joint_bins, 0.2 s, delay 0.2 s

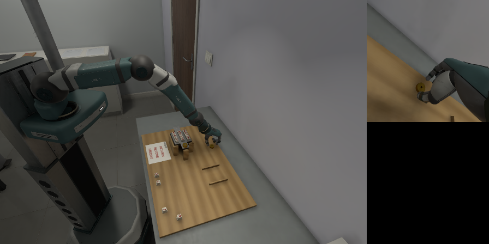R joints -24 75 71 -3 0, 675 289 44, 0 0 -100, 91 40 0, 24, tips 15 20 124, 15 74 125, 7 44 74. Torso joints 790. Base. Camera 667 -475 773, -17 77 -61, 98 22 1

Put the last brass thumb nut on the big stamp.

128 131 126 127 128 60 128 131 128 128 126 128 128 128 128 128 128 128 128
